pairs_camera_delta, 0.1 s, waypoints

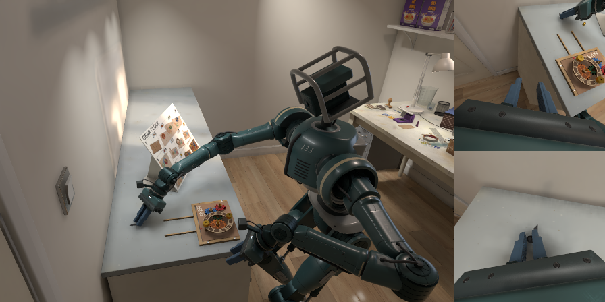R -343 274 1174, -54 84 -5, -67 -39 63, 13. L 17 317 914, -65 53 54, 31 -46 83, 32. Base. Camera 836, 2 -87 -49

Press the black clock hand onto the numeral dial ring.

R: position x=+0 y=-6 z=-3 rotation rx=-0.2 ry=+0.2 rz=-0.3 grip=-12 | L: rotation rx=+0.2 ry=+0.2 rz=+0.6 | base forward=+0 left=+1 turn_left=+0.0
